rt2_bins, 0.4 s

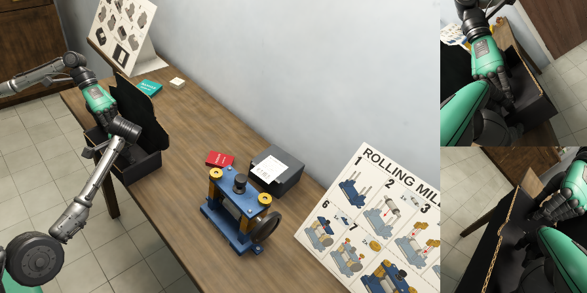R 628 -39 836, 20 -1 -98, 5 100 0, 51, tips 12 2 124, 13 93 126, 6 44 73, -10 41 65, -21 39 59. L 615 81 865, 2 -14 -99, -10 98 -14, 2, tips 16 -36 123, 15 -64 125, 7 -44 68, -10 -41 60, -22 -40 55. Base. Camera 377 -727 1559, 49 53 -69, 78 -62 7

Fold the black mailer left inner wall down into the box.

0 128 128 128 128 128 128 110 128 128 128 128 128 128 128 128 128 128 128 128 128 128 128 128 128 129 110 127 128 255 128 123 125 128 133 126 128 128 127 128 127 127 129 127 127 128 128 128
